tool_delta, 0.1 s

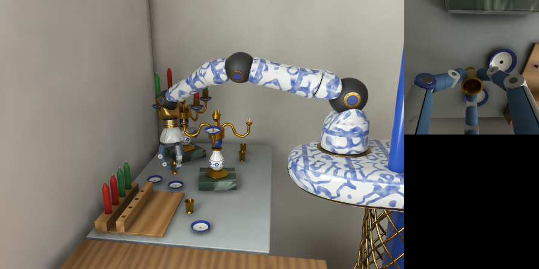R -119 538 1307, 6 99 -13, -52 -8 -85, 21, tips 0 -18 146, 14 9 146, -18 11 146. Base. Camera 1395, -1 30 95, 100 3 0

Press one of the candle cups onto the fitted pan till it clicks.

R477499446500500500485t500522487i472483479m531483479 B500500500
